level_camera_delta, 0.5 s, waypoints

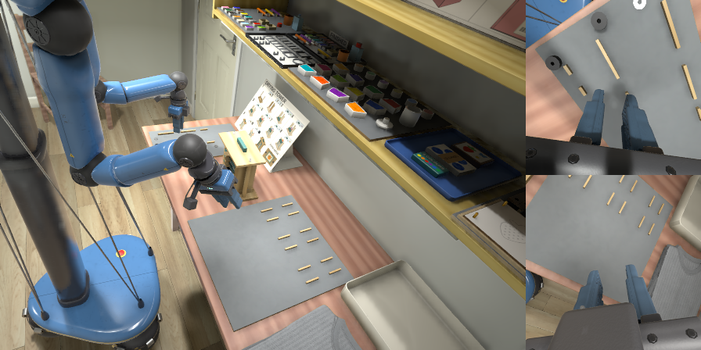R 21 645 636, 49 85 19, 84 -41 -37, 31. L -240 836 1244, 0 100 0, 24 0 97, 24. Base. Camera 954, 11 64 76, 99 -17 0

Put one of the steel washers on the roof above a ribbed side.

R500500500 L388583546500455500500 B500500500
